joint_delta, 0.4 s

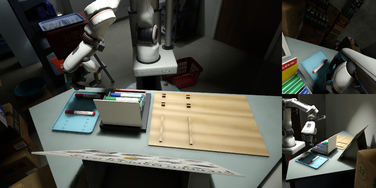R joints 20 8 96 -51 72 54, 571 -278 124, 3 9 -100, 14 -99 -9, 5, tips 24 48 155, 25 85 157, 9 62 105, -14 58 93, -30 55 84. Torso joints 340. Base. Camera 1128 -48 593, -73 -2 -69, 4 100 -7

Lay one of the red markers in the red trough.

R611486537813264119499t500500500i500500500m500500500r500500500l500500500
